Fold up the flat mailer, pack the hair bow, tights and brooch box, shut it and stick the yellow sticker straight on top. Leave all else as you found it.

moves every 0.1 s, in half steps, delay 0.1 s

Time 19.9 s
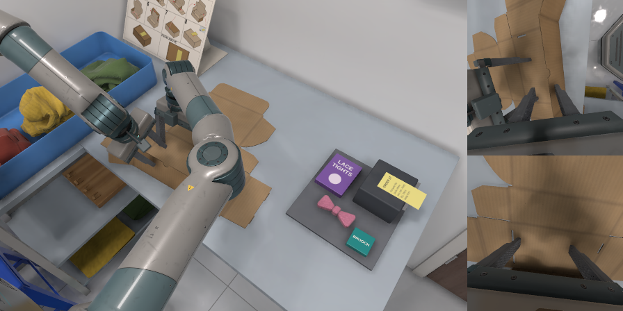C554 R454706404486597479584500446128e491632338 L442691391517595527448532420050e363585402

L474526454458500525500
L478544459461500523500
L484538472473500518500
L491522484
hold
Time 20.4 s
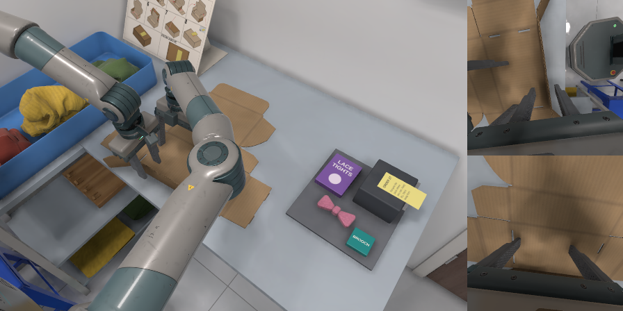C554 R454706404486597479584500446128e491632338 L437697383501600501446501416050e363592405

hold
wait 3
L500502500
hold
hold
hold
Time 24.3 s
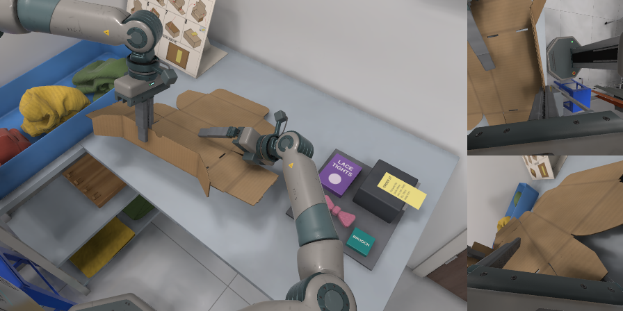C554 R484689399427551546558581503128e536659283 L442661382483595474449469420003e369586400

hold
R497498500 L497512497503502497500
R500498503 L497528497506502495500
R501498507 L496552495511502491500
R502498509502498499500 L496572495513500491500
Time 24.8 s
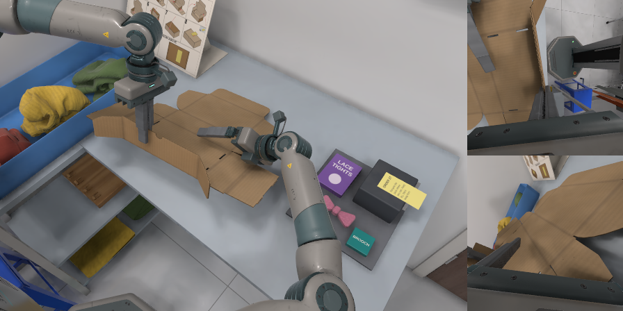C554 R484689400427550547558581504128e535659283 L442663382484596476449471419003e368586401

R505500506512492492500 L495596494516500488500
R506506500524484485500 L493612492521500487500e499524511
R506512495539474475500 L491618492522502486500e503524510
R505518488551466467500 L491610489525502486500
R505524478560460459500 L492594491521502487500
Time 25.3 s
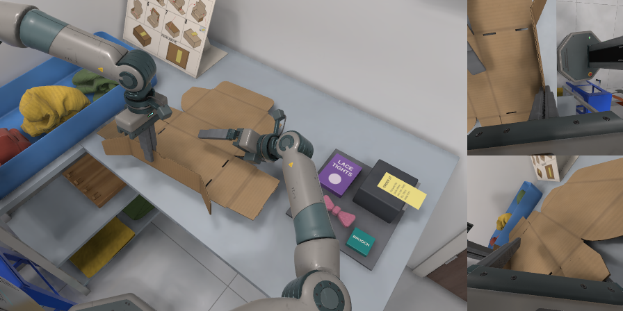C554 R485690401427549547562576517128e534661284 L442683381493599488447486416003e366590403

R504532470566456457500 L493574492518502490500
R504536468567454455500 L495546494510502494500
R505540466567452455500
R509540471564454458500
R510540475558458463500
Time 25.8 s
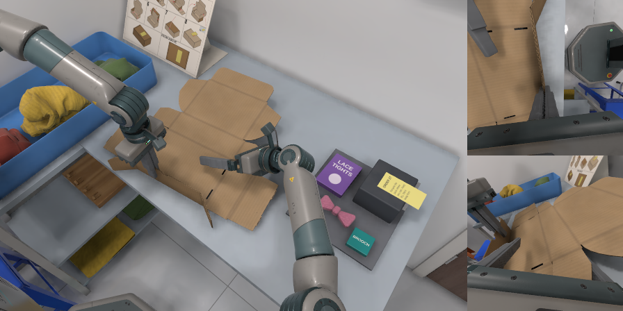C554 R486697395427550547567535566128e534669278 L441698380500600500447500415003e368593404

R510534484548466470500
R508528488537474476500
R506522495524484482500
hold
hold
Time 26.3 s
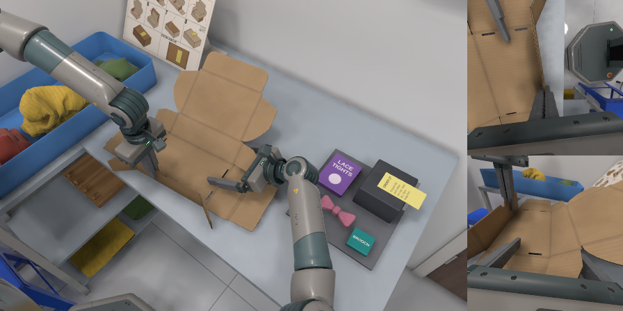C554 R489703391425548546552499585128e532675275 L440698379500600500447500415003e368593404

hold
hold
R494508500506500492460 L500496500502502499540
R496508501506500492460 L500496500502502499540
R496508498505500490460 L499498498500502500540
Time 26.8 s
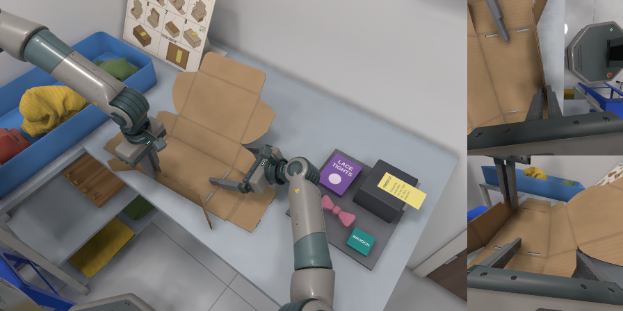C554 R489703392425548546551498586108e532675276 L441698380500600500446500416026e368593404

R496508498503498492460 L497498500500500500529
R496508498502500493460
R496508498503500495460 L497498500
R494508500502500496460
R498508501502500496490
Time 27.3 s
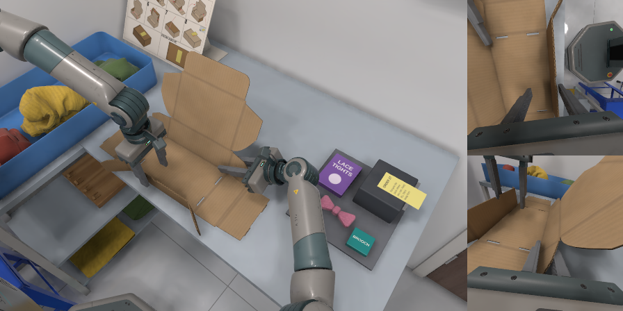C554 R489704391426549546551495586014e532675275 L441698379500600500446500416070e368593404

R500506503502500496495 L498496501
R497506500500500497485 L498480501
L497460500
R499506498 L499434498e485466489
L499424498e484462487
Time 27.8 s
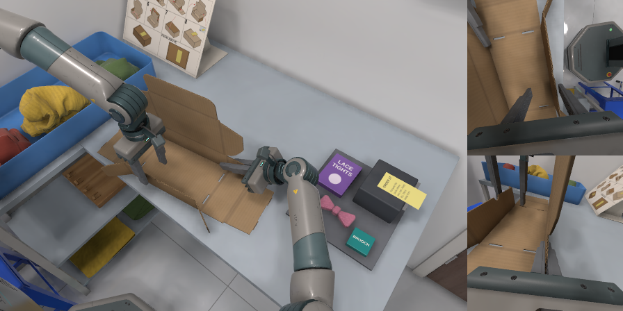C554 R489704392426549547550494586003e532675275 L441694380500600500446500416070e367592404

L499440498e488470489
L497466500
hold
hold
hold
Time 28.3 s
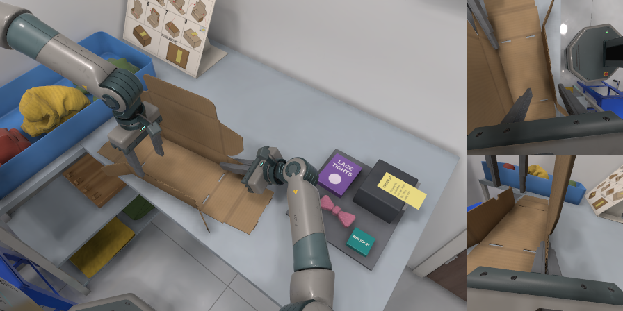C554 R489704392426549547550494586003e532675275 L441685380500600500446500416070e365586402

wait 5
R499508498494502500500 L470498496498500491460
R499510498491502502500 L444496493493498482460
R497512497490502503500 L411494489489496472460
R497514497490500503500 L396492487488496468463
R496516495488500505500 L389492485487496466500e307532518
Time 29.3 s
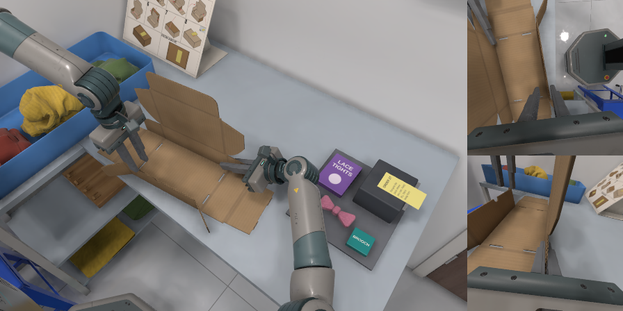C554 R489704392426549545551498586003e532675276 L431684379511599497448503415014e352586405

R496518495488500505500 L391498483487496466500e305546507
R498520494490500503500 L408524485488496471500
L429554488490496479500
L459576493494498490500
L483582496
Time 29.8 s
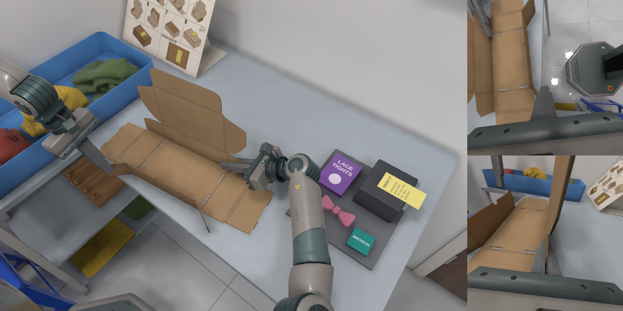C554 R489704392424549543551503586003e531675278 L411689376532594490451507413000e315597407

L496574498499500498500e510544515
L498562501
R496520493 L490538516
L482518534
L480502557497500497500e445534492
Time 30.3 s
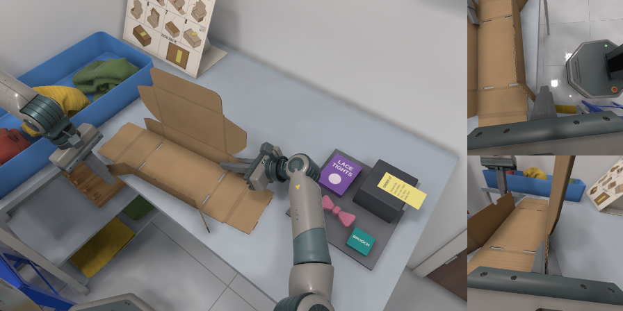C554 R489704392424549543551503586003e531674278 L409703377533594489451507413000e313607409

L486496573496500493500e436544489
L502496582491500487500
L522498584487502485500
L545498574487502488500
L565496560490502495500
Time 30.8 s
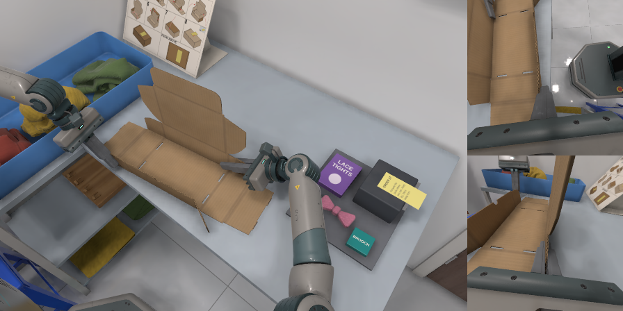C554 R489704392424549543551503586003e532674278 L409702393540590483451505413000e302615408

L579494540493502501500
L587496518494504502500e596494526
L585498495491506505500
L578500477490508506500
L567502461487508509500
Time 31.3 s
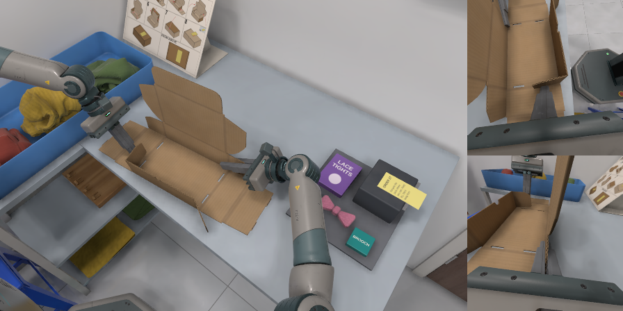C554 R489704392424549544551503586003e532674278 L425702399538589475448498415000e317616412

L555502450485508507500
L540504442487508506500
L529506441488506505500
L514504443
L505504451e518494500
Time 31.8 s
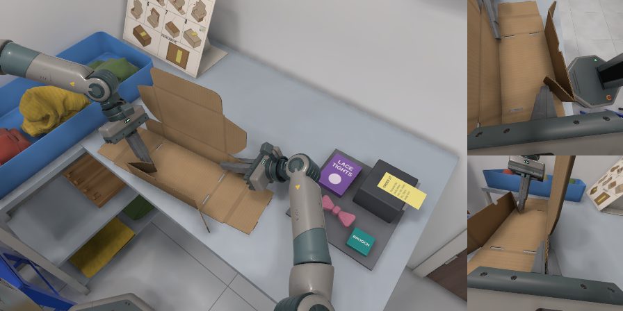C554 R489704392424549543551503586003e531674278 L435703388531588465444487418000e332618415

L500500466
L498500483500500500500
hold
L500498506
L494496536503498497500
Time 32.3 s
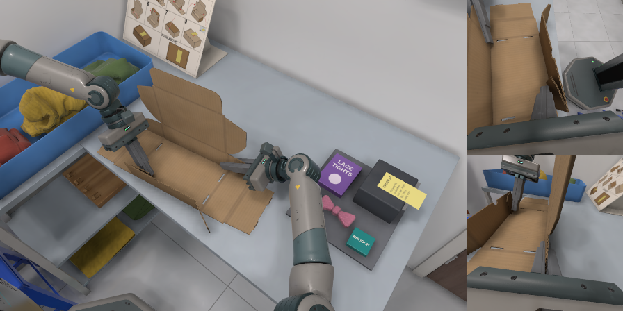C554 R489704392424549543551503586003e531674278 L435703383531588464444486419000e335616414

L485494568507496496500
L464492587515492493500
L444492580518490490500
L436492558518490490500
L437490534515492493500e423486484
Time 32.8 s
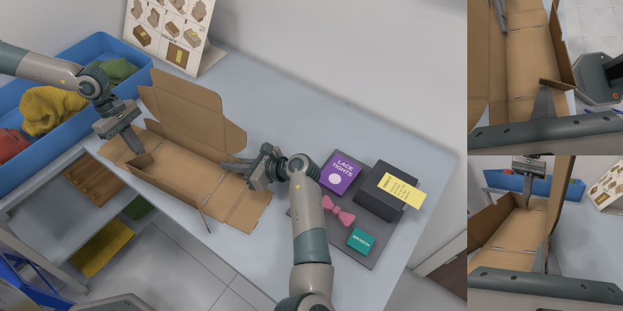C554 R489704392424549543551503586003e531674278 L429702397536589472447496415000e326617414

L456474514513496502500e463468487
L479450500510498512500
L493428492511500522500
L501418486512500526500
L510428478516500528500
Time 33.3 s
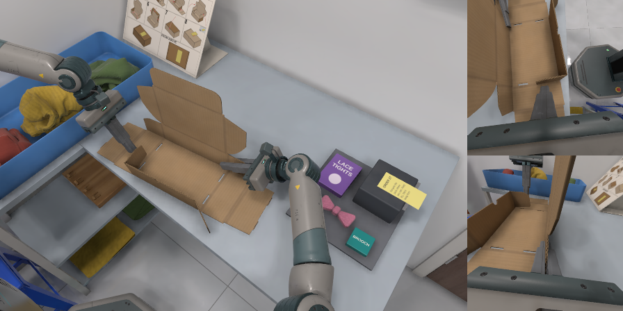C554 R489704392424549543551503586003e532675278 L422694399532593482449501414000e318609411

L519448473516500528500
L523482475514500525500
L520510480510500518500
L511530488
L503534495e525510505
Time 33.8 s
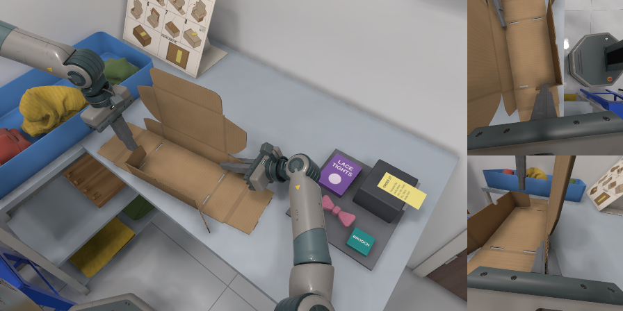C554 R489704392424549543551503586003e531675278 L426687394516598491449500414000e333596409

L500524497e511508504
L497516497
L496502495
L497484497
L497470497
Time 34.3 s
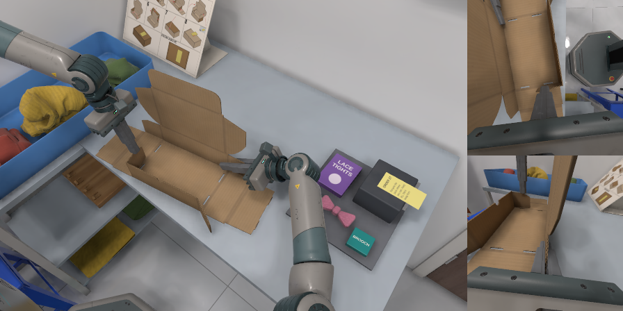C554 R489704392424549542550504587003e531674279 L426690394515598492449501414000e336596410

L500460500
L499470498
hold
hold
L502498499
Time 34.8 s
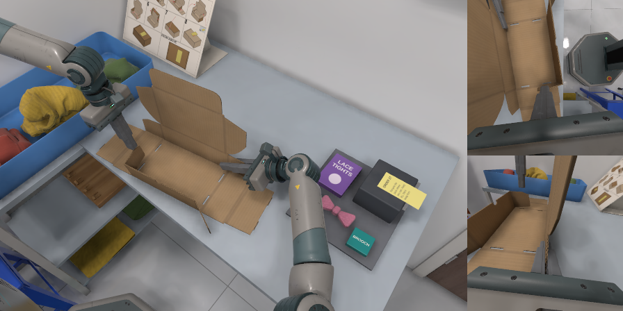C554 R489704392424549542550504586003e531674278 L426684394515598492449501414000e334594409

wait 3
L500500500
hold
hold
L483506536495500494500
L465512573492500488500
L445518605489500481500e397562509
L439520613487500479500
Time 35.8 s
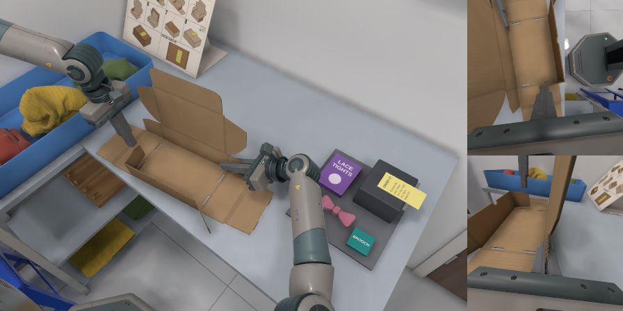C554 R489704392424549543550504586003e531674278 L424685399518598490449500414000e330597409

L444522616489500481500
L457526616488500484500
L486536615488502492500
L513544613489504502500
L539552609489506509500
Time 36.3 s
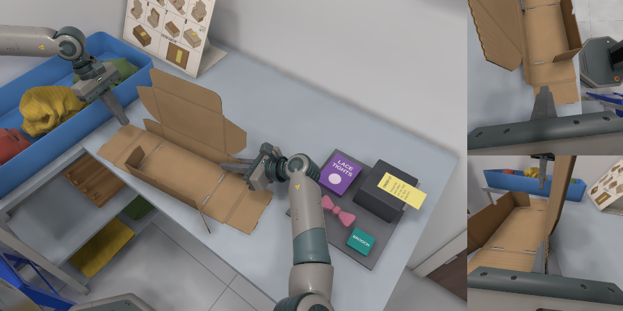C554 R489704392424549543551504586003e531674278 L414690424530593480449498414000e314611411

R499518496 L552554600491506511500e640544525
L570550566492504509500
L585542525494504508500
L594530480
L585520451
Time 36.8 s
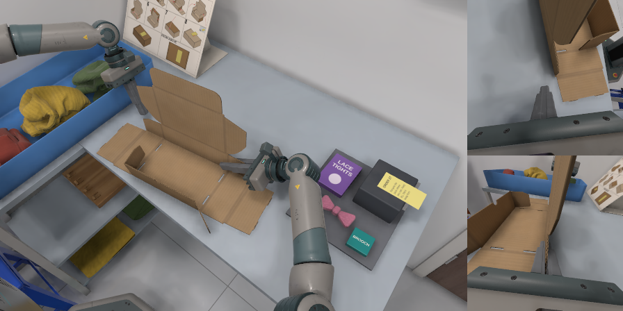C554 R489704392424549542550504586003e532674278 L424701442524593471446488417000e339620415

L543508437499500496500
L494500434498498489500
L459498437503494479500
L451496434509488471500e357488493
L465496425518486472500
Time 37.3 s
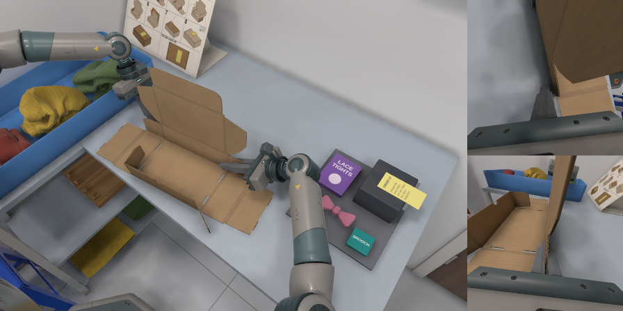C554 R489704392424549542550504586003e531674278 L432704430527592471445489417000e338621415

L482494415522484476500
L505494411524486482500
L523494414521486485500
L544496425519488486500
L556498439518490487500
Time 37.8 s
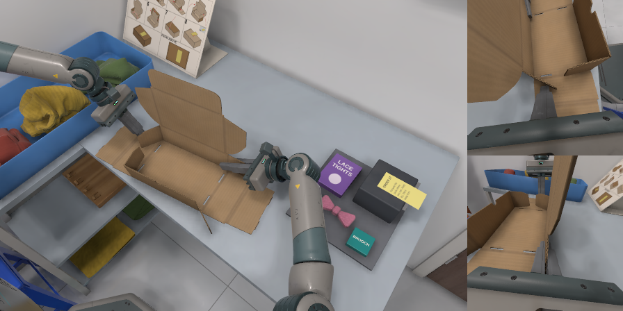C554 R489704391423549542550504587003e531674279 L429703414545589489455512412000e319614412

L566498457513492491500
L572498473508496493500e569488507
L570500490503498497500
L565500502
L557500514
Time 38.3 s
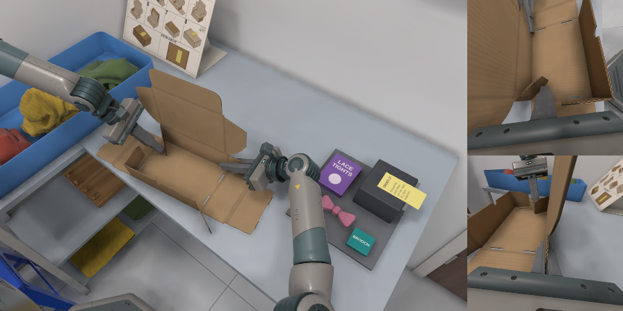C554 R489704391424549542550504586003e531674278 L442703405551586500461523411000e331610413

L547500521
L530500516
hold
hold
L496500498
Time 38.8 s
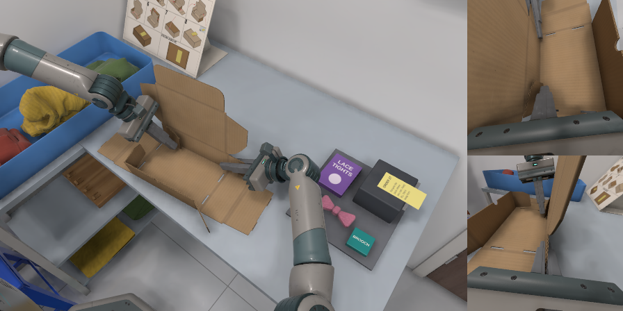C554 R489704392424549543551504586003e531674278 L451703408551586500461523411000e339611414

L464498486
L428498478e434492496
L403498486496502501500e413494493
L400498507491504505500
L417500529487508509500
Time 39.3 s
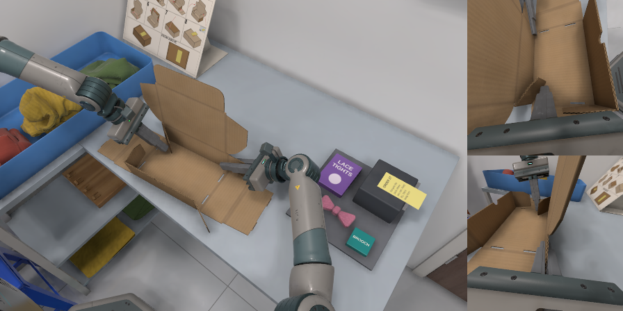C554 R489704392424549543551504586003e531674278 L442703406551586500461523411000e330610413

L435498538486512512500
L441492530494530521500
L436486521508548530500
L434482515517564532500
L434482515520570530500e520478499
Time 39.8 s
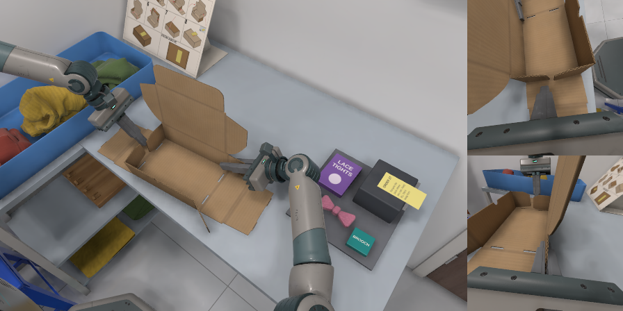C554 R489704392424549543551504586003e531674278 L426702412540591488446513417000e319611412

L435488516521574524500e514482498
L438492519521578519500e506486498
L440496522519580513500
L441496524518580508500
L444498524517580507500
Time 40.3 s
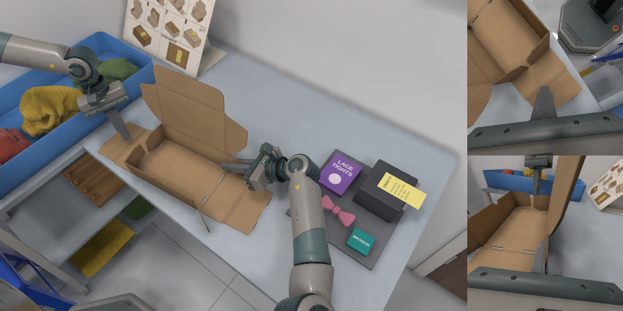C554 R489704392424549543551504586003e532674278 L412699416518598488409512460000e320608411

L444500524517580507500e482502497
L446500526517580507500e480498496
L447500524515580505500
L450498525517578504500
L453500522514572504500
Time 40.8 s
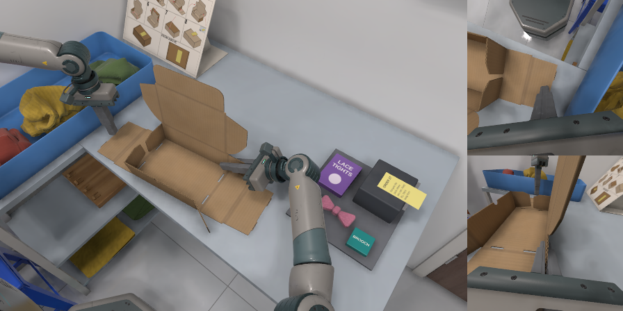C554 R489704392424549543551504586003e531674278 L400699421507599493402509519000e315609410

L466500516511550504500
hold
hold
L500498500
hold
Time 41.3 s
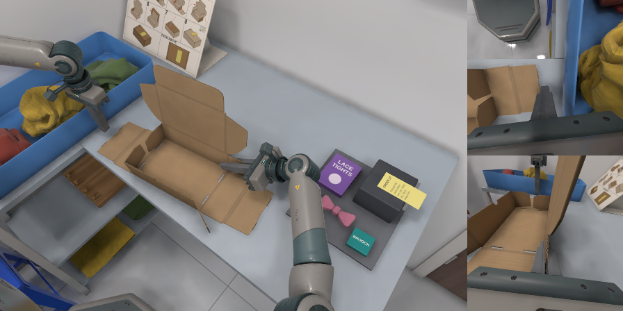C554 R489704392424549543551504586003e531674278 L394699424504600498414505551000e311610410

L500502500
L503520500500502500500
L504540502
L503548503e515520508
L501544502e514516507
L500526500
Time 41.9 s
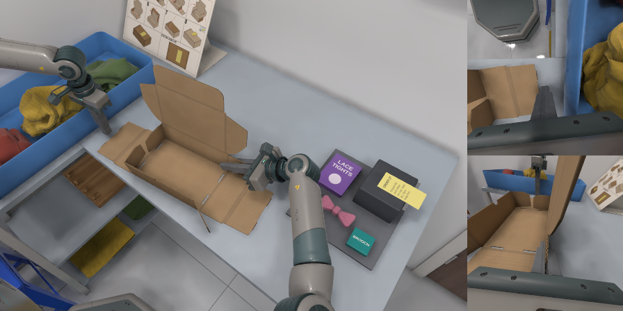C554 R489704392424549543551504586003e531674278 L394704425504600497414505552000e312612411

L503512497
L510506494
L518506487
L519506486
L516504488
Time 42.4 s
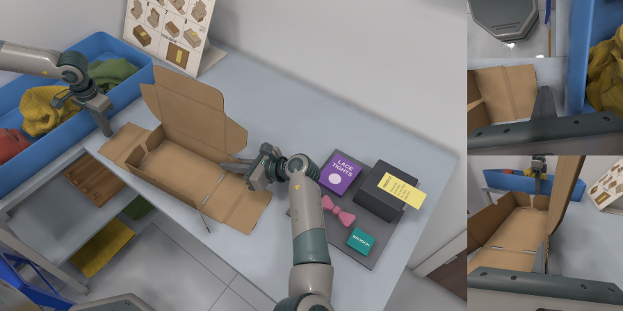C554 R489704392424549543551504586003e531674278 L395707425503600498414504551000e314612411

L512498492
L508492493
L506486495
L509478495
L510476494496500493500
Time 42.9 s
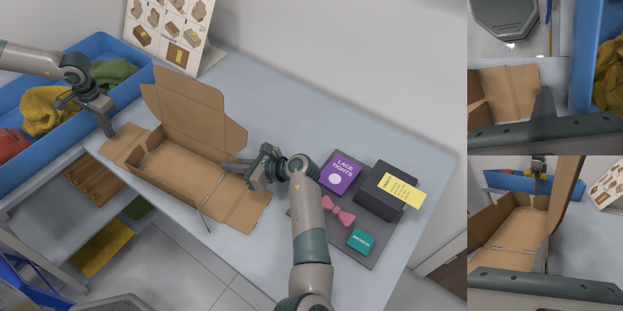C554 R489704392424549543551504586003e531674278 L396706424503600498414504551000e315612411

L513474494493500485500
L515474493487500479500
L516474491486500475500
L519474489486500475500
L524474488488500476500
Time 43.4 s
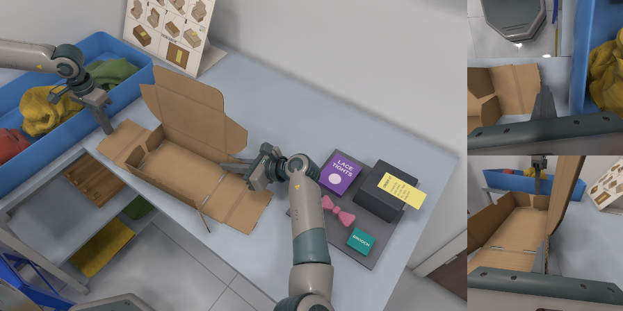C554 R489704392424549543551504586003e532674278 L397702423512599492415514551000e309613410

L530472482489500478500
L537470479487500479500
L546468474486500475500e490508498
L552468471484500472500
L552466468482500470500
